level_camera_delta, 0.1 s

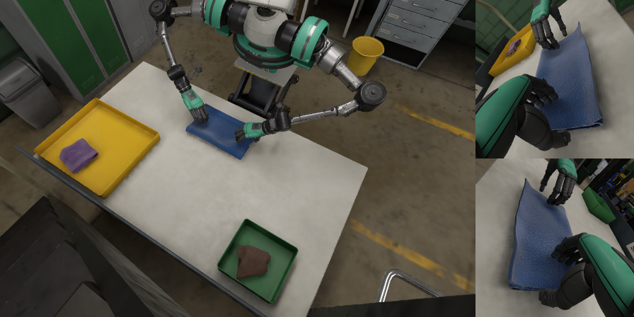R -162 1008 820, 10 99 -12, 62 -16 -77, 58, tips 15 10 124, 21 83 125, 4 83 125, -13 84 121, -28 86 109. L 59 1007 693, -16 99 4, 97 16 -20, 58, tips 15 -10 125, 21 -84 125, 4 -83 125, -13 -84 122, -28 -86 109. Base. Camera 1044, 1 86 50, 100 -1 0

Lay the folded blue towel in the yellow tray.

R500512500500500500501t500500500i500500500m500500500r500500500l500500500 L500512501500500500501t500500500i500500500m500500500r500499500l500501500 B500500500
